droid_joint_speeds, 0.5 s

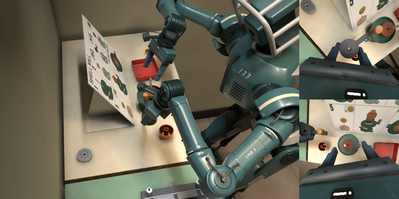R joints 96 45 -70 128 -95 95 62, 404 -120 1002, 42 15 -90, 33 -94 0, 76. L joints 82 36 -64 115 -99 90 28, 444 66 957, 28 -31 -91, -74 -68 0, 54. Torso joints 290. Base. Camera 581 836 1894, -12 -67 -73, -99 17 0

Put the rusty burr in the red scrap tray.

[-0.32, -0.02, -0.25, 0.09, -0.47, -0.20, 0.10, 0.31, -0.42, 0.39, -0.10, 0.06, -0.25, -0.38, -0.34, 0.63, 0.000, 0.000, 0.000, 0.000]
